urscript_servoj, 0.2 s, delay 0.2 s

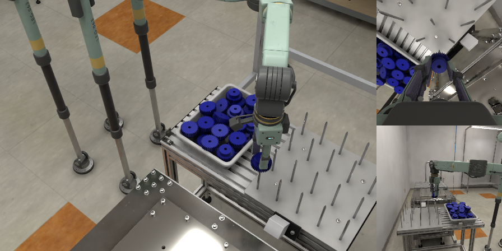R joints -7 94 90 83 86 91 79, 709 -330 159, 0 0 -100, 42 -91 0, 34. Torso joints 541. Base. Camera 834 -974 1016, -30 59 -75, 91 40 -4
servoj([-0.1260, 1.6357, 1.5665, 1.4479, 1.5029, 1.5829, 1.3803])
rq_move(183)
set_torso([0.541])
set_base([0.000, 0.000, 0.0000])

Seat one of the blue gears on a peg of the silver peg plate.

servoj([-0.1247, 1.6149, 1.5896, 1.4580, 1.5295, 1.5558, 1.3702])
rq_move(255)
